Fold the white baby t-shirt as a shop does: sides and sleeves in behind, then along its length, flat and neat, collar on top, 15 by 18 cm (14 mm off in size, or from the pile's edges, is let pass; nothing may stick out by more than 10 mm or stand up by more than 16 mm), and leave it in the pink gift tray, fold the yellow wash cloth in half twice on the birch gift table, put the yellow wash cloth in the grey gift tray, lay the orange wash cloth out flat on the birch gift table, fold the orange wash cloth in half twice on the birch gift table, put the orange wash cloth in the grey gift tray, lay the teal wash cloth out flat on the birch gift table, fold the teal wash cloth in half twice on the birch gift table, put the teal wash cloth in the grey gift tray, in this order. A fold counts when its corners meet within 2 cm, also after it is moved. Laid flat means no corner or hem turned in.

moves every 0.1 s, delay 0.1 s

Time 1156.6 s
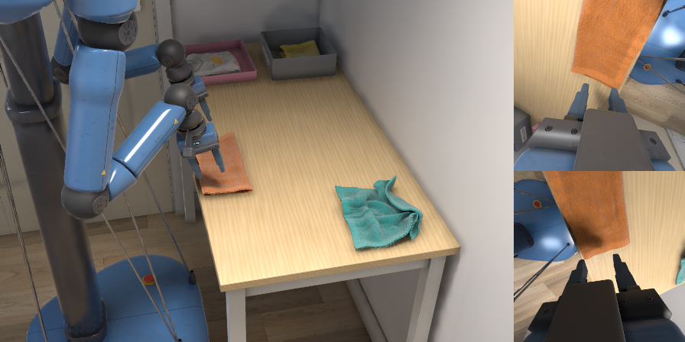C537 R472755591525596509596474507050e410721526 L463755651528596507410529468045e371719667

R516501494506511503500 L520501514497486501500
R516501494506510503500 L520501514498486502500
R516501494506510502500 L520501514498486502500
R515501494506511502500 L520501514497486501500
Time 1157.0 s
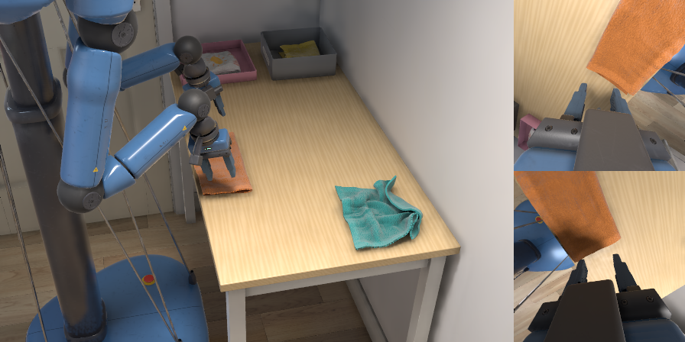C537 R480756588523596514597478489050e406722532 L472756657524597509418525448046e381723660

R515501494506511502500 L519502514497486501500
R515501494506511502500 L519501514498486501500
R516500494506511503500 L520501514498486501500
R516501494506511503500 L520501514497486502500
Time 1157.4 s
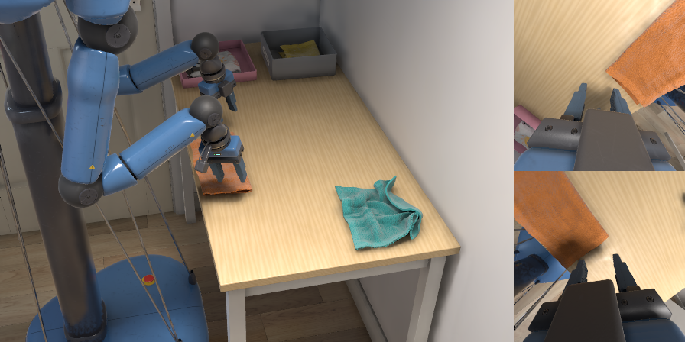C537 R486756585523596519594483471050e405723538 L481757663520597510431521431046e392726657

R516501494506510502500 L520501513497486502500
R515501494506510502500 L519501513497486501500
R515501494506511502500 L519502514498486501500
R515501494505511502500 L519502514498486501500
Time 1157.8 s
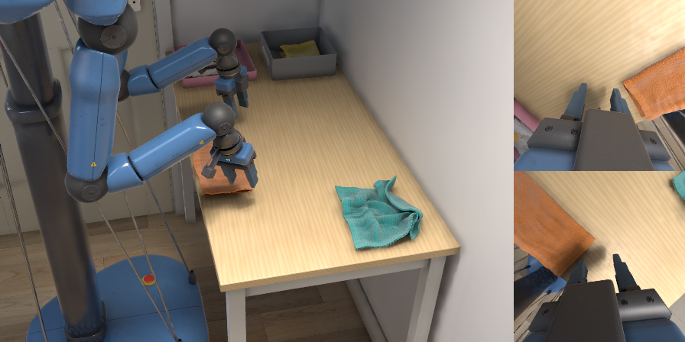C537 R494757582523594525588492453050e408724544 L491758670515598509449515415046e407727657

R516501494506511503500 L519501514497486501500
R516501494506511503500 L520501514497486502500
R516501494506510502500 L520501514497486502500
R515501494506510502500 L519501514497486501500
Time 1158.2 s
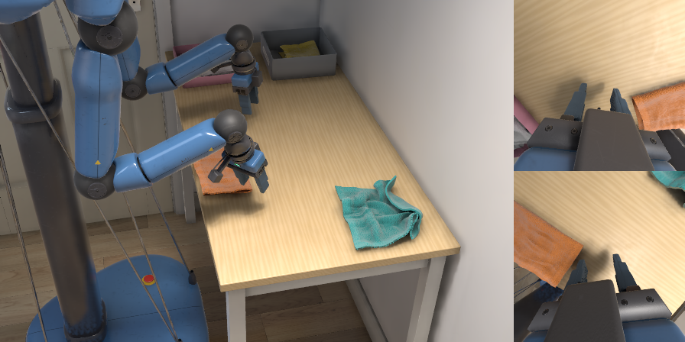C537 R501757580523593530579500439050e412725548 L500758676511599507468510406046e419726659

R515500494506511502500 L519501513498486501500
R515501494506511502500 L520501514498486501500
R516501494506511502500 L520501514497486501500
R516501494506511503500 L519501514497486501500
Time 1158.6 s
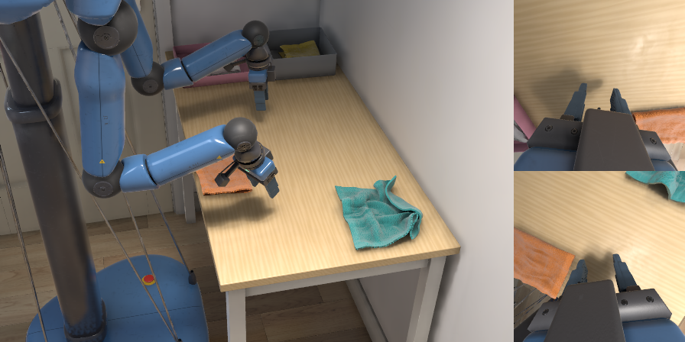C537 R508758577526590535568509427050e416726550 L508759682508600505489506401046e430724662

R515501494506510503500 L519501514497486502500
R515501494506510502500 L519501513498486502500
R514501494505510502500 L518501512498487501500
R512501495505509502500 L516501511498489500500
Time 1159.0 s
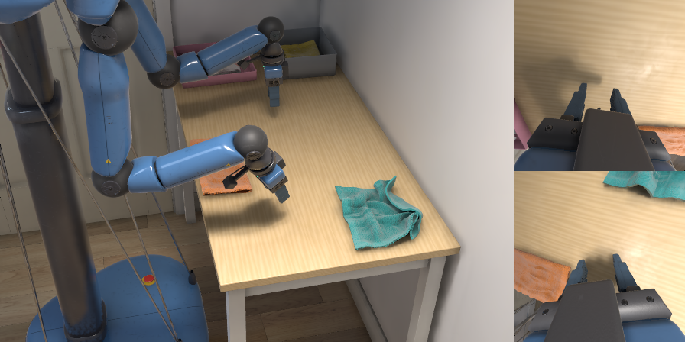C537 R514758575527588538556517419050e420727551 L516760687504600503508502400046e438722665

R509500496504507501500 L512501509498492500500
R507500498502505501500 L508500506499494500500
L504499503
L501500501500499500500
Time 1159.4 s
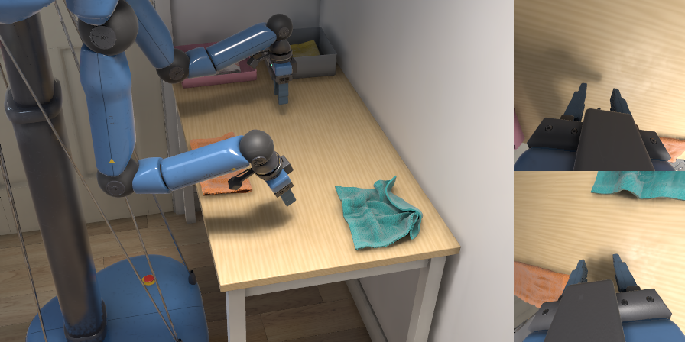C537 R518759573529587540548522415050e423727551 L521760691504600501520500402046e444719668

hold
hold
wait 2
B498499500
B492495500
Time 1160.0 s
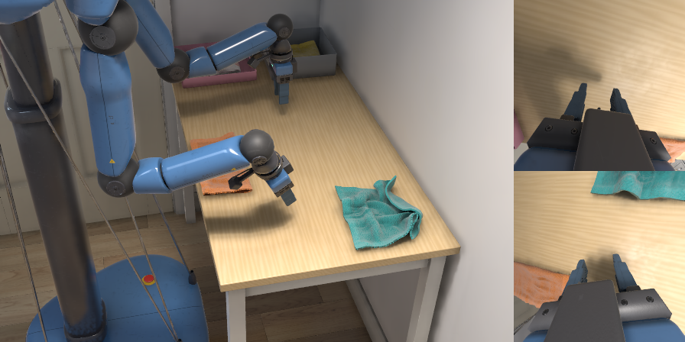C537 R518759573529587540548522415050e423727551 L521760691504600501520500402046e444719668

B483489500
R498499498501500500500 B473484500
B465479500
R497498497 B459476500
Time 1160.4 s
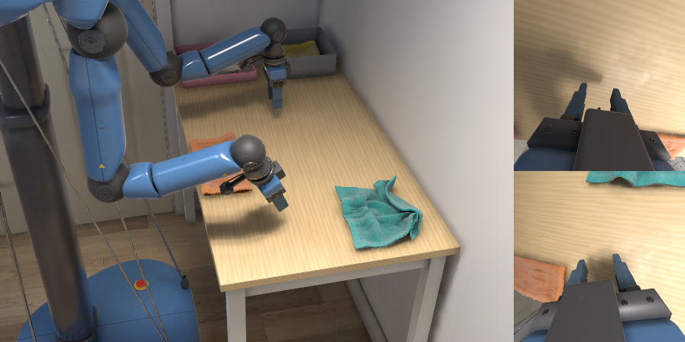C537 R511759567529587540548523415050e417727546 L514761684503600500520500402046e438719662

B455473500
B453471500
B452471500
B452472500
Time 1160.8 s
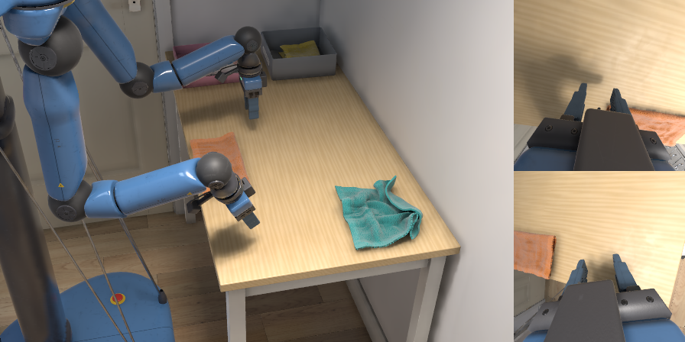C537 R493759550529587540548523415050e401727530 L496760668504600501520500402046e421719647

B454473500
B459475500
B465478500
B472483500
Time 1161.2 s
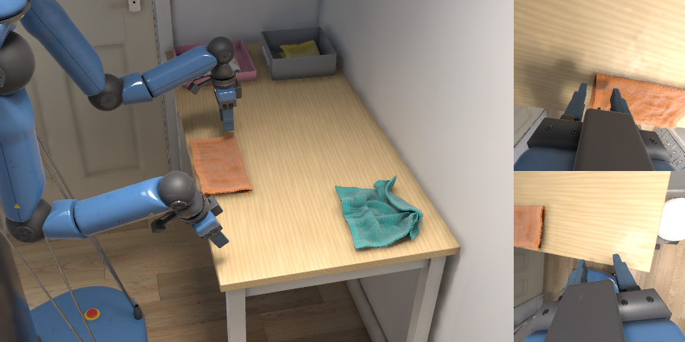C537 R476758535529587540548523415050e383727515 L479760652504600501520500402046e404719631

B479488500
B488493500
hold
hold
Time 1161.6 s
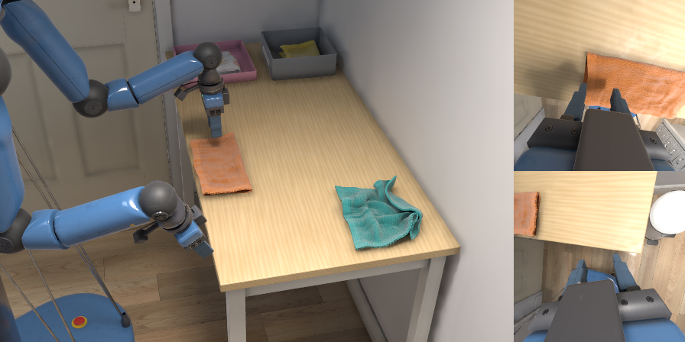C537 R469758529529587540548523415050e375727507 L472760646504600501520500402046e396719623

hold
hold
hold
hold
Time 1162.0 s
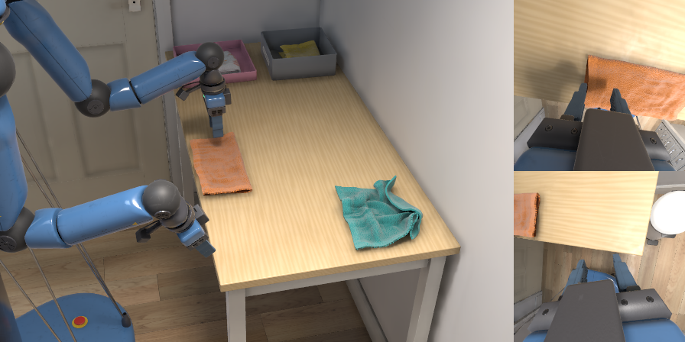C537 R470759530529587540548523415050e375727507 L473760647504600501520500402046e396719624

hold
hold
hold
hold
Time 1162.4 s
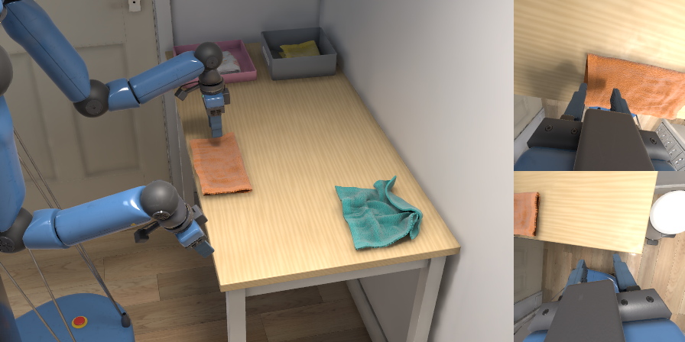C537 R469759529529587540548523415050e375727507 L472760647504600501520500402046e396719624

L499504499
L497508499
L496514499500500501500
L497518500
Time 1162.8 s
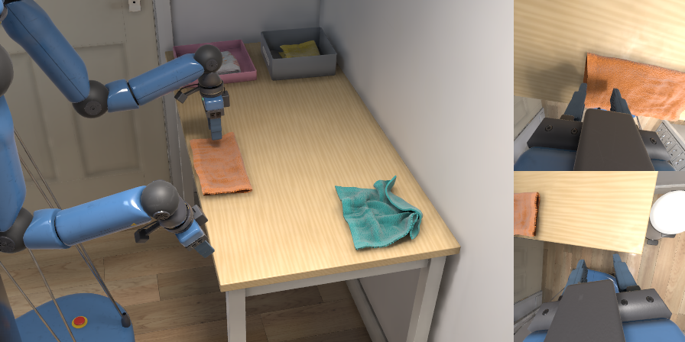C537 R469759529529587540548523415050e375727507 L472763646504600501520500402046e395719623

L498520500500500501500
L499519500500500501500
L500515500
L500510500
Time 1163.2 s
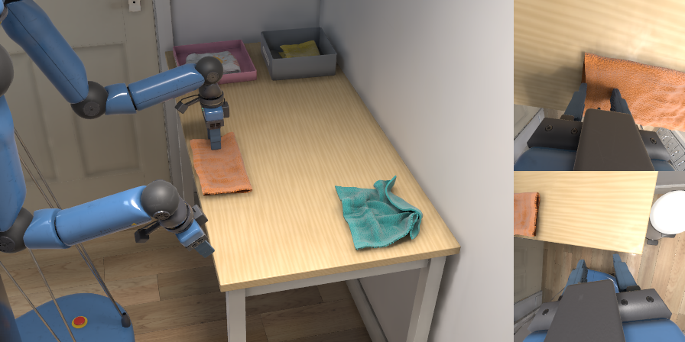C537 R470759529529587540548523415050e375727507 L471771646501600501520500402046e394720623

L500505500
hold
hold
hold
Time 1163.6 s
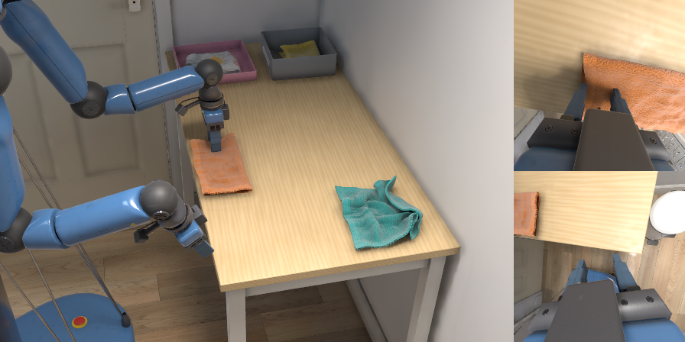C537 R469758529529587540548523415050e375727507 L471772646502600501520500402046e394720623

L499504500500500500497
hold
hold
L500504500500500501497
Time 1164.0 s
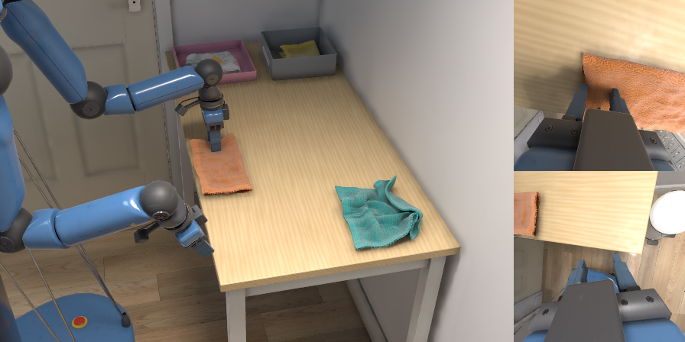C537 R469759529529587540548523415050e375727507 L471772646502600501520500402043e394720623

hold
L499504500500500500497
hold
L499504500500500501497
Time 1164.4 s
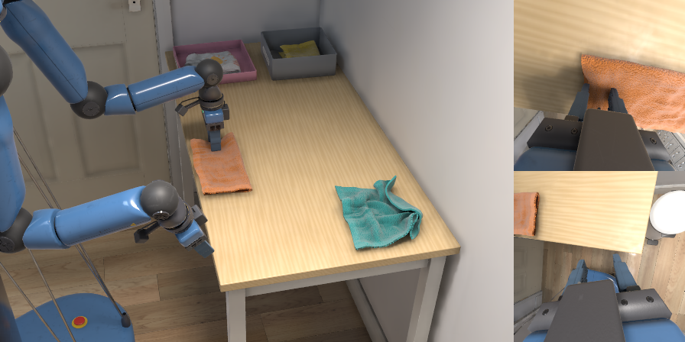C537 R469759529529587540548523415050e375727507 L471772646502600501520500402037e394720623

hold
L499504500500500500497
hold
L499504500500500501497
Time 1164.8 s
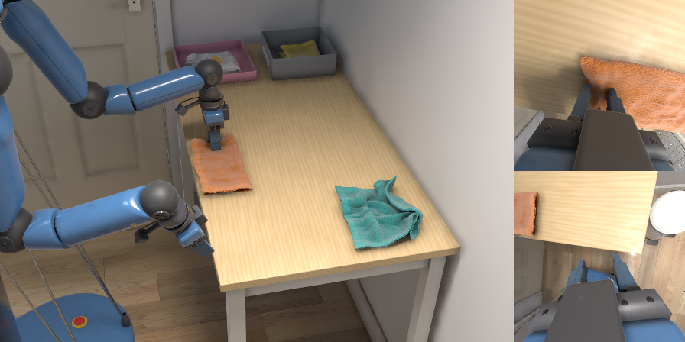C537 R469759529529587540548523415050e375727507 L471772646502600501520500402032e394720623

hold
L499504500500500500497
hold
L499504501500500501497
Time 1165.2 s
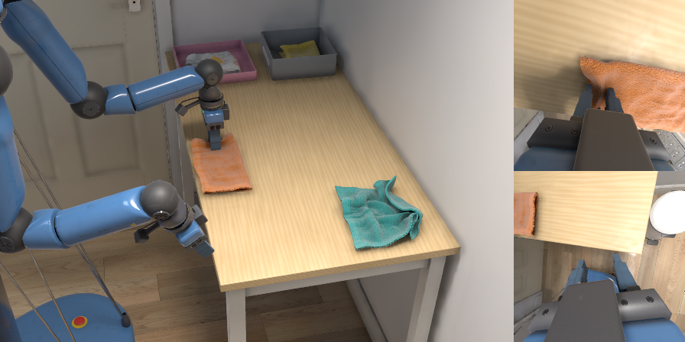C537 R469759529529587540548523415050e375727507 L471772646502600501520500402027e394720623

hold
L499504500500500501497
L499504500500500500500
L499504500500500500497
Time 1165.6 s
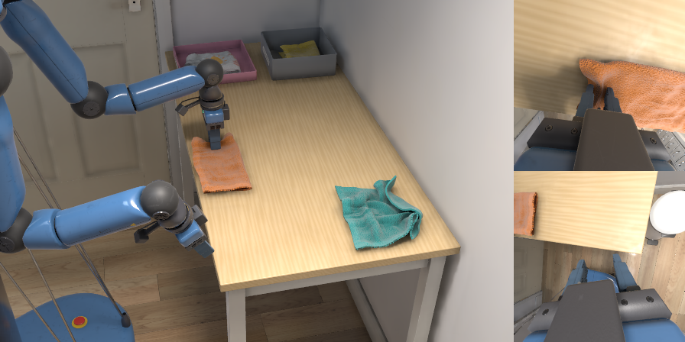C537 R469759529529587540548523415050e375727507 L471772646502600500519500402023e394720623

hold
hold
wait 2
L499504501500500501497
hold
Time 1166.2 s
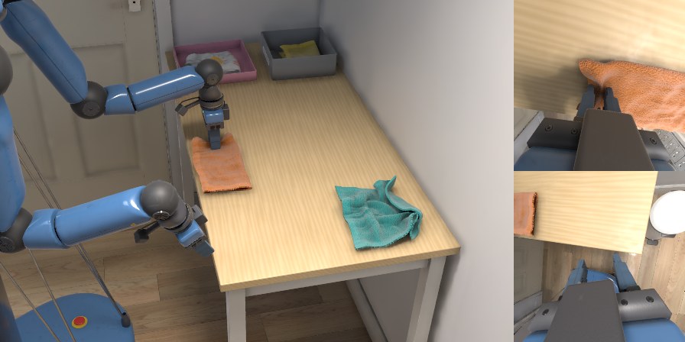C537 R469758529529587540548523415050e375727507 L471772646502600500519500402019e394720623

L499504500500500500497
hold
L499504501500500501497
hold
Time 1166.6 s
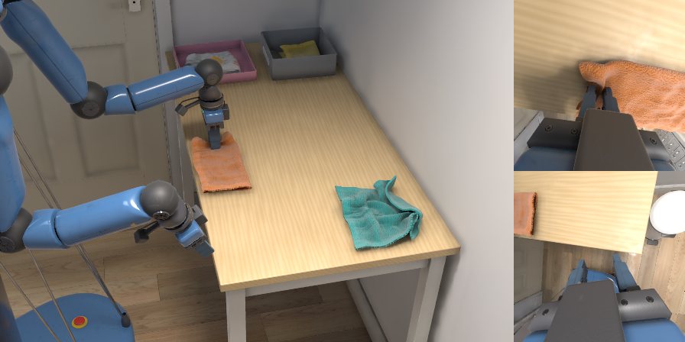C537 R469758529529587540548523415050e375727507 L471772646502600500519500402016e394720623

L499504500500500500497
hold
L499505501500500501497
hold
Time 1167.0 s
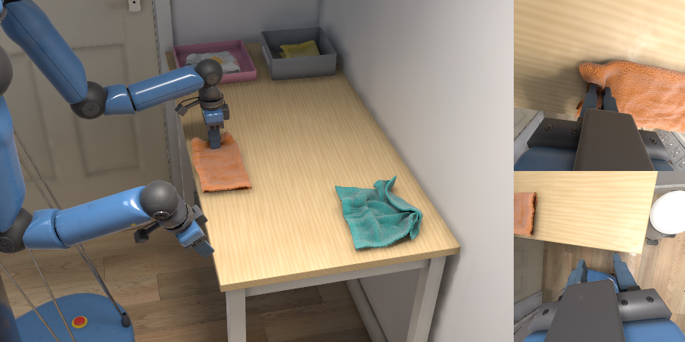C537 R469758529529587540548523415050e375727507 L471772646502600500519500402013e394720623

L499504501500500500497
hold
hold
L499501498502500501500
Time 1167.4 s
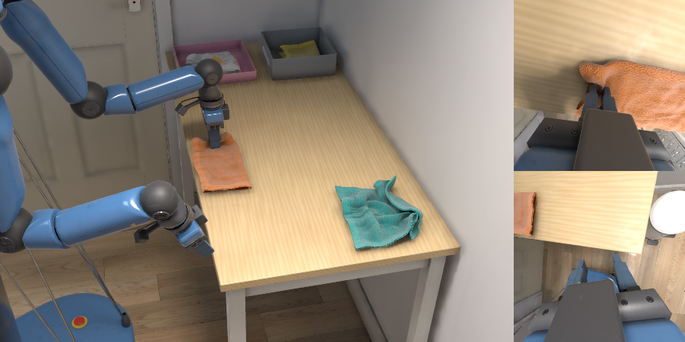C537 R469759529529587540548523415050e375727507 L471772646503600500519500402012e394720623

L500497495503500500497
L501493493504500499500
L501490493505500499500
L501488491505500499497
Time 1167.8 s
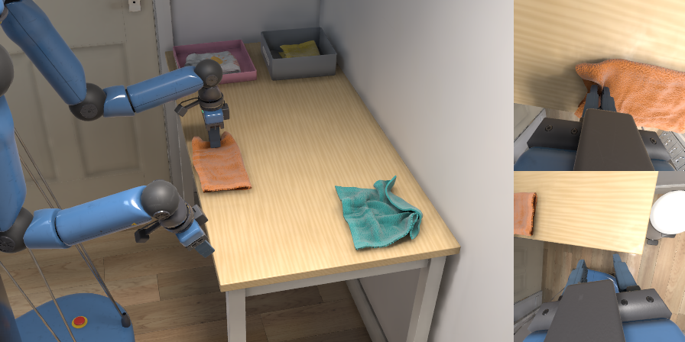C537 R470759529529587540548523415050e375727507 L472770644503600505519505402009e393720622

L501487490505500499500
L502486490506500499500
L502486489506500499500
L502486488506500499500
